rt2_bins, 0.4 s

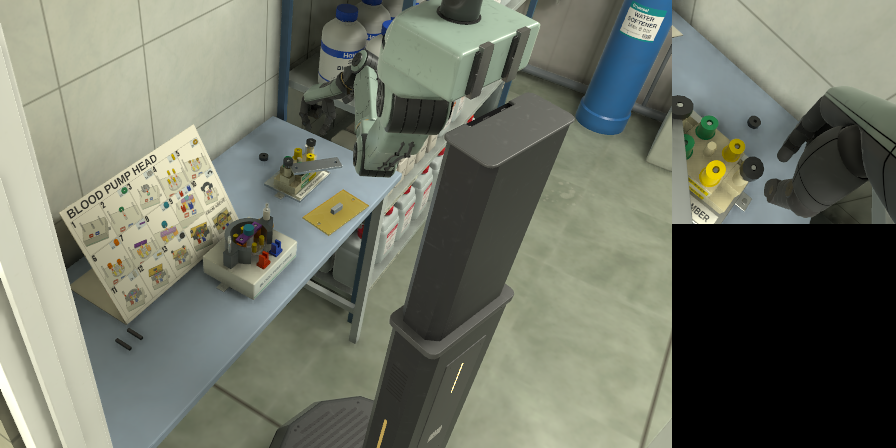R 642 -307 148, -1 2 -100, 90 43 0, 13, tips 20 34 148, 21 78 150, 8 53 89, -14 49 80. Base. Camera -523 811 1257, 50 -54 -68, -67 -74 10

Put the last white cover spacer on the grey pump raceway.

0 143 101 92 127 128 124 227 128 128 128 128 128 128 128 128 128 128 128 128 128 128 128
